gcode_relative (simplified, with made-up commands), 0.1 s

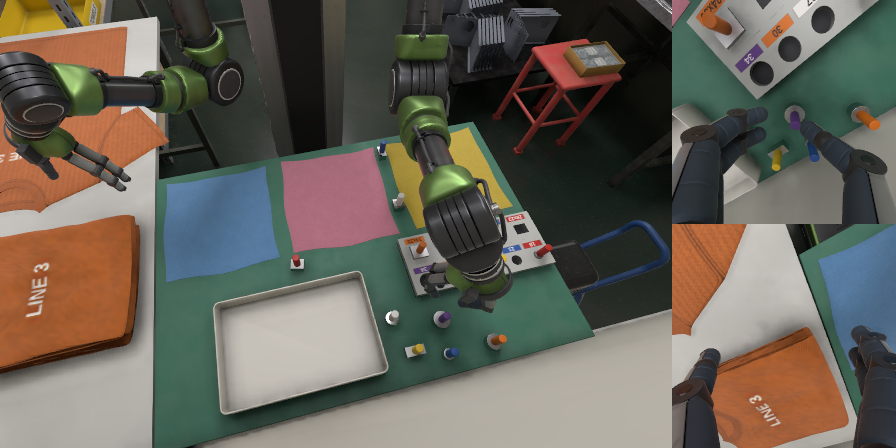R 258 -498 149, 0 0 -100, 34 94 0, 126, tips 0 -75 146, 12 74 147, -12 74 147. L 645 145 105, -3 -3 -100, 69 72 -4, 32, tips 0 25 145, 12 -24 146, -12 -25 146. Base. Camera 758 -100 707, -45 11 -89, 23 97 0

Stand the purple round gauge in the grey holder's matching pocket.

T2 G91 G1 X3.9 Y-0.1 Z-11.1 A0.2 B0.0 C0.1 S32.3
